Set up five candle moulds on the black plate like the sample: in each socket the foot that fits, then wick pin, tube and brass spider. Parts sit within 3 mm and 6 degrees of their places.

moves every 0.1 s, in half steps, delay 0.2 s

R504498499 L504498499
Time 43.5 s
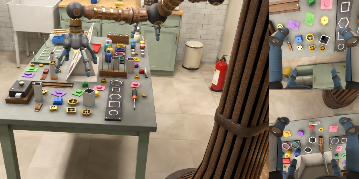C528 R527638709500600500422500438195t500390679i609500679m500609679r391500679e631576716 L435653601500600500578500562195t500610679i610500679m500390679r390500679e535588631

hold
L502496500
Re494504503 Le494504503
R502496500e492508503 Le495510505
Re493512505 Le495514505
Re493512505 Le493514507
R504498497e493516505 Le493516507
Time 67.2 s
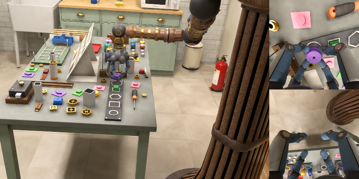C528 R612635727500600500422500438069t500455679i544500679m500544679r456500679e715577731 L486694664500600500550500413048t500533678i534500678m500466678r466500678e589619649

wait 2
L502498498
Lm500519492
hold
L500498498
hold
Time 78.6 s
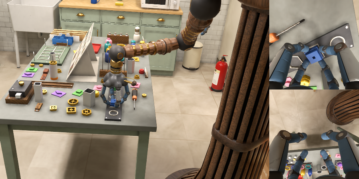C528 R612635727500600500422500438069t500455679i544500679m500544679r456500679e715577731 L485703600500600500530500405051t500535678i536500678m500465678r465500678e579626644

Lt500504500
Lm500498501
Lt500501501i501500501
L502498498m500499501
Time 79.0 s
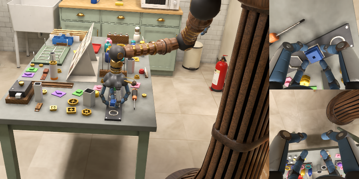C528 R612635727500600500422500438069t500455679i544500679m500544679r456500679e715577731 L485703600500600500530500405061t500540678i540500678m500459679r459500678e579626644

L502494498
L500476498
L496454501
L489430508500496498500
L477414520500490498500e470460529
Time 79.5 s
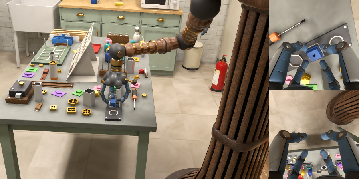C528 R612635727500600500422500438069t500455679i544500679m500544679r456500679e715577731 L485695600499600500530500405062t500541679i541500679m500459679r459500678e579625645

L457422539502484500500e459450535
L441442553500478500500e452448533
L431466563500474500500e450452528
L427486568500472500500e448458520
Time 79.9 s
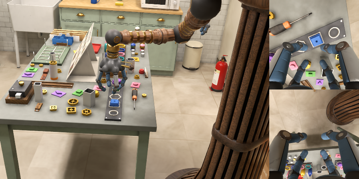C528 R612635727500600500422500438069t500455679i544500679m500544679r456500679e715577731 L477681608500600500541500409062t500541679i541500679m500459679r459500678e570615652

L429506567500472500500e451468513
L433524563502474502500e455478507
L447550549502478502500e463496497
L463568534502484502500e474512490
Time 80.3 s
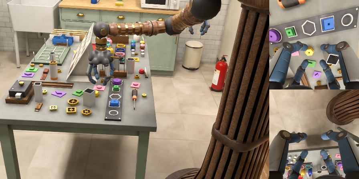C528 R612635727500600500422500438069t500455679i544500679m500544679r456500679e715577731 L461682623501600500559499419062t500541679i541500679m500459679r459500678e559608655

L479568519e486520486
L493554507500498502500e496520486
L500532498
L501510496502500502500
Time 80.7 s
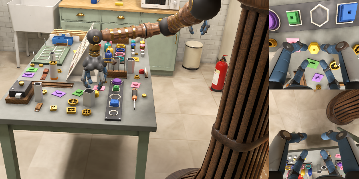C528 R612635727500600500422500438069t500455679i544500679m500544679r456500679e715577731 L455696629501600499565499424062t500541679i541500679m500459679r459500678e555611652

hold
hold
hold
hold
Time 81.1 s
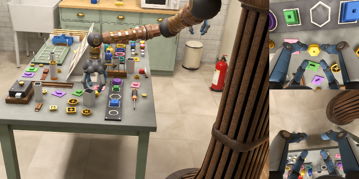C528 R612635727500600500422500438069t500455679i544500679m500544679r456500679e715577731 L455697628500600500565500424062t500541679i541500679m500459679r459500678e555611652

L499502496
hold
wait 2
L500512498
L500524498
